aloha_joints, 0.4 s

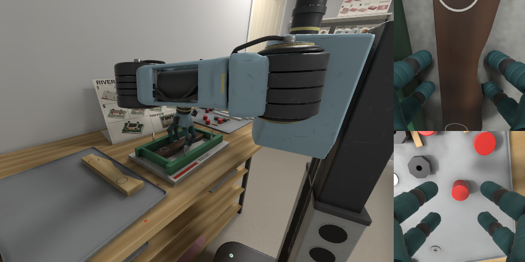R joints 70 79 -71 93 86 -89 -45, 454 -457 97, 0 0 -100, 52 86 0, 40, tips 19 -28 131, 19 28 131, -19 28 131, -19 -29 131. L joints 85 5 -99 90 -100 80 -105, 416 -64 38, 8 1 -100, -98 20 -8, 53, tips 19 34 131, 19 -35 131, -19 -35 131, -19 35 131. Torso joints 705. Base. Camera 76 521 376, 38 -84 -39, -90 -43 4
[1.477, 0.091, -1.734, 1.570, -1.754, 1.400, -1.830, 0.47, 0.019, 0.034, 0.131, 0.019, -0.035, 0.131, -0.019, -0.035, 0.131, -0.019, 0.035, 0.131, 1.227, 1.370, -1.246, 1.620, 1.501, -1.559, -0.787, 0.36, 0.019, -0.028, 0.131, 0.019, 0.028, 0.131, -0.019, 0.028, 0.131, -0.019, -0.029, 0.131, 0.705, 0.000, 0.000, 0.000]

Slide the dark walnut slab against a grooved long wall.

[1.545, 0.133, -1.834, 1.813, -2.112, 1.325, -1.533, 0.47, 0.019, 0.035, 0.131, 0.019, -0.034, 0.131, -0.019, -0.035, 0.131, -0.019, 0.034, 0.131, 1.227, 1.369, -1.246, 1.619, 1.501, -1.559, -0.788, 0.36, 0.019, -0.028, 0.131, 0.019, 0.029, 0.131, -0.019, 0.028, 0.131, -0.019, -0.029, 0.131, 0.705, 0.000, 0.000, 0.000]
